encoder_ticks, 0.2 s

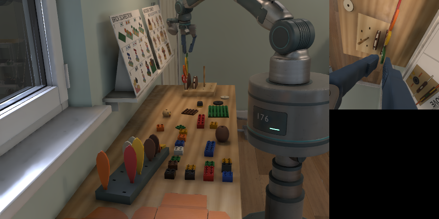R joints 101 56 55 -8 62 46, -144 -740 241, -14 -11 -98, 59 -81 1, 15. Torso joints 193. Base. Camera 1299 702 569, -63 -71 -31, -74 67 -4
3199,2683,2673,1962,2748,2573,15,193,0,0,2048

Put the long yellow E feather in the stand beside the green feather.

3186,2645,2734,1959,2729,2589,15,193,0,0,2048
